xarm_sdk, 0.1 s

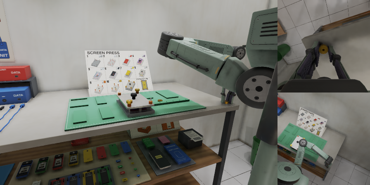R 531 -255 21, -1 0 -100, 28 96 0, 23. Base. Camera -40 462 284, 90 -33 -28, -34 -94 1
arm.set_servo_cartesian([531.0, -254.7, 21.0, -179.8, -0.3, 163.9])
arm.set_gripper_position(165)
base.move(0.0, 0.0, 0.0)

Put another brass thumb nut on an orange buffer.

arm.set_servo_cartesian([530.9, -251.7, 25.5, -179.8, -0.3, 165.1])
arm.set_gripper_position(97)
base.move(0.1, 0.0, 0.0)
